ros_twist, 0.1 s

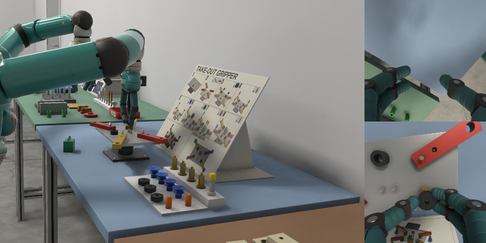R 509 6 949, 0 1 -100, -7 100 1, 16, tips 0 -17 145, 12 16 146, -12 17 146. L 392 335 1005, 0 0 -100, -78 -63 0, 41, tips 0 30 145, 12 -29 146, -12 -29 146. Base. Camera 250 -1367 1217, 29 94 -19, 96 -29 5

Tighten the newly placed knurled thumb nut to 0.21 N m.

right_twist: {linear: {x: -0.008, y: 0.002, z: 0.000}, angular: {x: 0.02, y: 0.00, z: -2.13}}
right_gripper: {position: 0.002}
right_thumb: {thumb_x: 0.000, thumb_y: 0.000, thumb_z: 0.000}
right_index: {index_x: 0.000, index_y: 0.000, index_z: 0.000}
right_middle: {middle_x: 0.000, middle_y: 0.000, middle_z: 0.000}
left_twist: {linear: {x: 0.000, y: 0.000, z: 0.000}, angular: {x: 0.00, y: 0.00, z: 0.00}}
left_gripper: {position: 0.041}
left_thumb: {thumb_x: 0.000, thumb_y: 0.000, thumb_z: 0.000}
left_index: {index_x: 0.000, index_y: 0.000, index_z: 0.000}
left_middle: {middle_x: 0.000, middle_y: 0.000, middle_z: 0.000}
cmd_vel: {linear: {x: 0.000, y: 0.000}, angular: {z: 0.00}}
